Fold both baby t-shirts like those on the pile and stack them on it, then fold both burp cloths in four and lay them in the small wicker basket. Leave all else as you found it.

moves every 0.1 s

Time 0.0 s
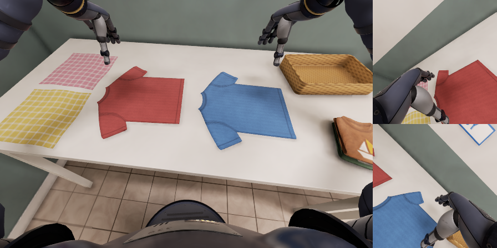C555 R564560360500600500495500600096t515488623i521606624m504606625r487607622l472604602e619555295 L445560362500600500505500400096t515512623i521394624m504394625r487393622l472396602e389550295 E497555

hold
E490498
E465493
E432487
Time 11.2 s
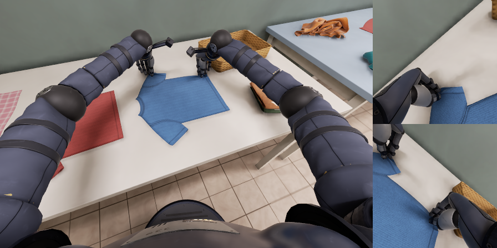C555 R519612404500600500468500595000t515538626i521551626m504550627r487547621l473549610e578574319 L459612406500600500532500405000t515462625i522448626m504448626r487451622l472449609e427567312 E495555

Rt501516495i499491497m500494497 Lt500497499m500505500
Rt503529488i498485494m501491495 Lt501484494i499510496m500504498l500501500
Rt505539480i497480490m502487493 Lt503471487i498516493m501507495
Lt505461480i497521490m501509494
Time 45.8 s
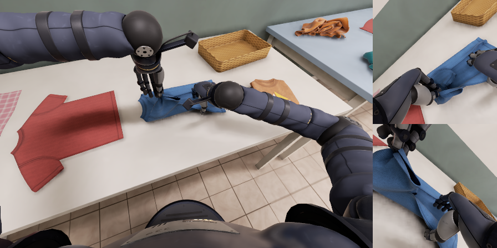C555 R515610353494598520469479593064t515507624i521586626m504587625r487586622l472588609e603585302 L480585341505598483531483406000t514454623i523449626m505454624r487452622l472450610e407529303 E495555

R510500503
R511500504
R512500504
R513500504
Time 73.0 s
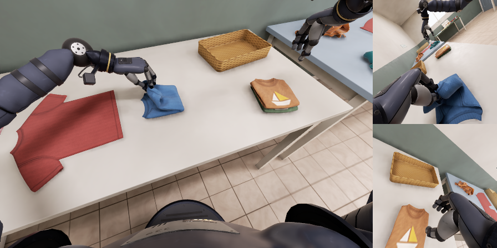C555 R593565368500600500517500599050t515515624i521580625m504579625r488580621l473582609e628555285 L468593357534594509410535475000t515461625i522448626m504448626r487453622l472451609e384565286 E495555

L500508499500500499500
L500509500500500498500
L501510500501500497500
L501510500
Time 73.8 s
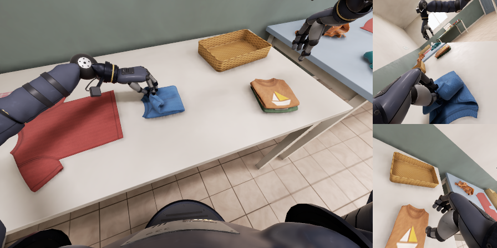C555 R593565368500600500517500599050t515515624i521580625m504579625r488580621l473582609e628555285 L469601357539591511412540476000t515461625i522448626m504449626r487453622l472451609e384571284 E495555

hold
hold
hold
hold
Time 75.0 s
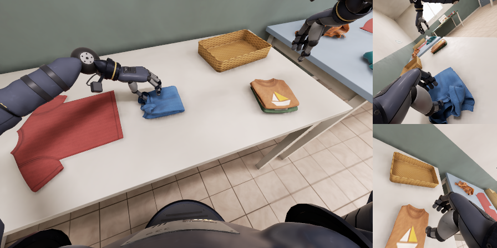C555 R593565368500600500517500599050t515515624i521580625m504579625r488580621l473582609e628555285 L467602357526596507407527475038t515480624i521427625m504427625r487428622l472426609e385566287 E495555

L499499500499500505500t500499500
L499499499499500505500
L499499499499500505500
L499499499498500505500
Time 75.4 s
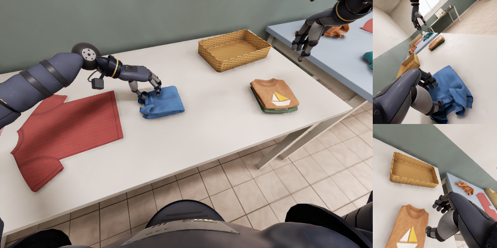C555 R593565368500600500517500599050t515515624i521580625m504579625r488580621l473582609e628555285 L467601356519598505405520474037t515479624i521428626m504427625r487428622l472425609e385564288 E495555

L499499499498500505500
L499499500499500505500
L499499500
hold
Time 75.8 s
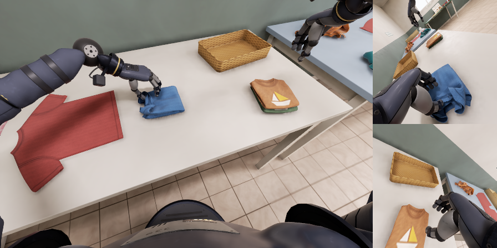C555 R593565368500600500517500599050t515515624i521579625m504579625r488580621l473582609e628555285 L466601356514599504404514474037t515479624i521428626m504427625r487428622l472425609e386562290 E495555

hold
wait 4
L501501499499500504500
L503502497498500509500
L505502497497500512500
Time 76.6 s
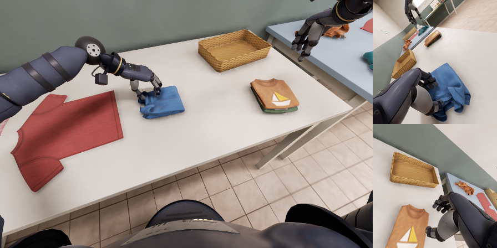C555 R593565368500600500517500599050t515515624i521580625m504579625r488580621l473582609e628555285 L467601356507600502404508474037t515479624i521428626m504427625r487428622l472425609e388560291 E495555

L505503497496500513500e512485513
L505504497496500513500e514485514
L504504496496500514500e514485513
L503504497497500513500e514488512
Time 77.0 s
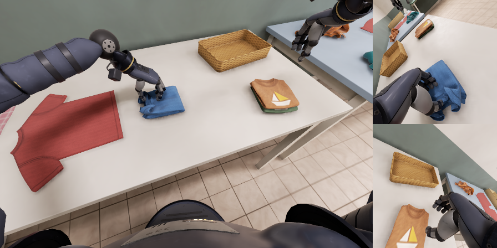C555 R593565368500600500517500599050t515515624i521580625m504579625r488580621l473582609e628555285 L468603354487599496404486474037t515479624i521428626m504427625r487428622l472425609e394553297 E495555

L503503498498500510500
L501504497498500506500
L496504497
L491504496
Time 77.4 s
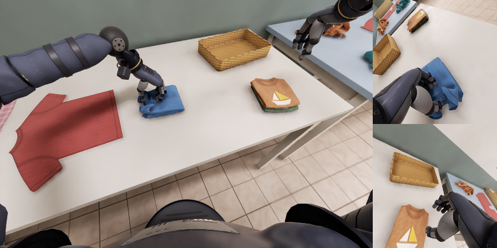C555 R593564368500600500517500599050t515515624i521580625m504579625r488580621l473582609e628555285 L467604353477597493406476474037t515479624i521428626m504427625r487428622l472425609e396551300 E495555

L486503494
L485502493
L485501494
L485500495
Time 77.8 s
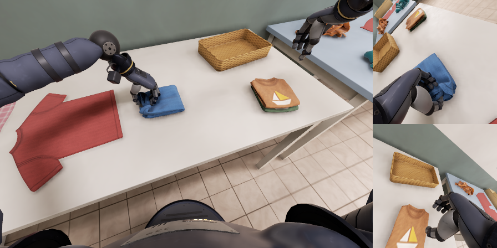C555 R593564368500600500517500599050t515515624i521580625m504579625r488580621l473582609e628555285 L461605350477597494406476474037t515479624i521428626m504427625r487428622l472425609e392551296 E495555

L485500495
L486500496
L487500496
L488500496
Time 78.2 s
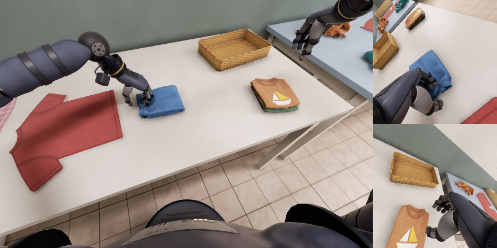C555 R593564368500600500517500599050t515515624i521580625m504579625r488580621l473582609e628555285 L455605348477597494406476474037t515479624i521428626m504427625r487428622l472425609e387552292 E495555

L489500497
L490499498
L491499498
L493499498
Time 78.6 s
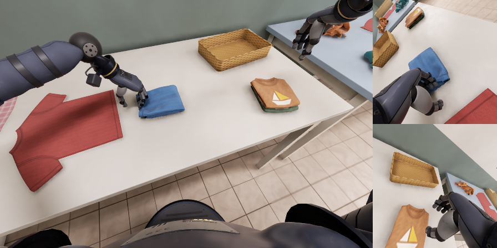C555 R593564368500600500517500599050t515515624i521580625m504579625r488580621l473582609e628555285 L450605347477597493406476474037t515479624i521428626m504427625r487428622l472425609e385552289 E495555

L495499498
L497500499
L499500500
hold
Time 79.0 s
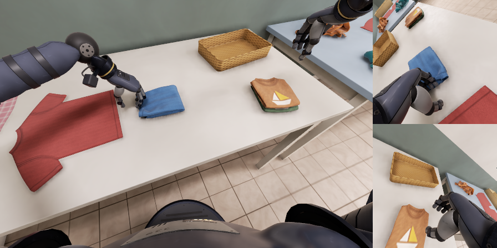C555 R593564368500600500517500599050t515515624i521580625m504579625r488580621l473582609e628555285 L449605347477597493406476474037t515479624i521428626m504427625r487428622l472425609e384552288 E495555

hold
L497495500501498499500t500497500i500503500m500504500r500503500l500503500
L493490499501495497500t500494499i500504499m500502499
L490487499501493496500t500497500i500502500m500503500
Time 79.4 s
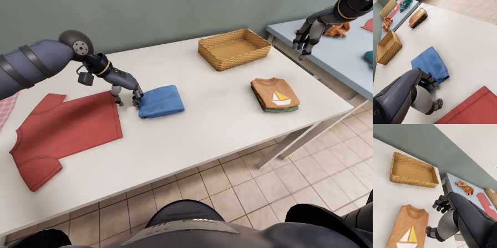C555 R593564368500600500517500599050t515515624i521580625m504579625r488580621l473582609e628555285 L447602346480598493407479470030t515475624i521431625m504430625r487430622l472427609e382552286 E495555

L488485499502492495500t500494499i500504499
L487483500502490495500t500502500i500499500m500499500
L486481500502488495500t500502500i500499500m500501500
L485480500502487495500m500501500
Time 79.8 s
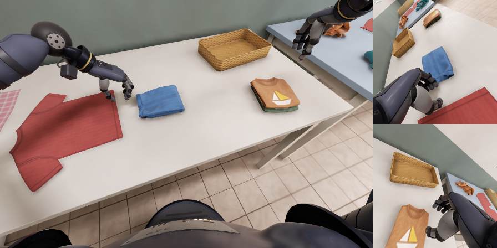C555 R593564368500600500517500599050t515515624i521580625m504579625r488580621l473582609e628555285 L441594346489599494412487454030t515475624i521431625m504430625r487431622l472428609e377550279 E495555

L484479500503486495500m500501500
L484479501503486496500
L483480501502485496500
L484480501502485497500
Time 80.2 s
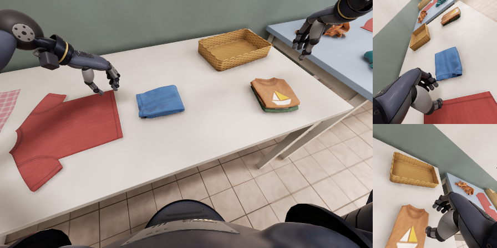C555 R593564368500600500517500599050t515515624i521580625m504579625r488580621l473582609e628555285 L434585347496600496424495435030t515476624i521431625m504431625r487431622l472428609e372549272 E495555

L485481501503485498500
L486483502503486498500
L487485502502486498500e496493490
L489488502501488499500e497492492
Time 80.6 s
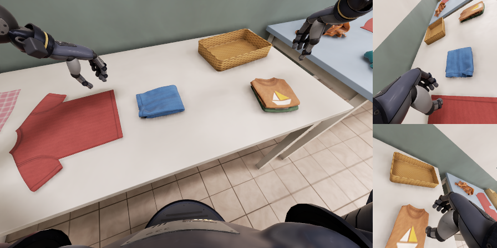C555 R593564368500600500517500599050t515515624i521580625m504579625r488580621l473582609e628555285 L428577348500600500440500420030t515476624i521431625m504431625r487431622l472428609e370546266 E495555

L491490502500490500500
L493492502500491500500
L494493501500493500500
L496496500500496500500
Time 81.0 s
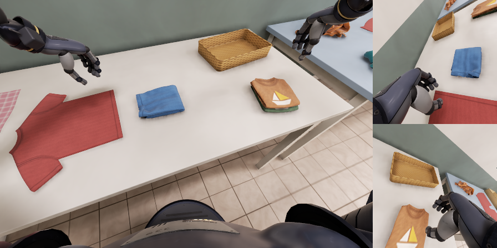C555 R593564368500600500517500599050t515515624i521580625m504579625r488580621l473582609e628555285 L425574349500600500450500413030t515476624i521431625m504431625r487431622l472428609e369544264 E495555

L499499500
hold
hold
R496500500500501500500t500505500i500492500m500492500r500492500l500493500
R491500501500503500500i500490500m500490500r500490500l500490500
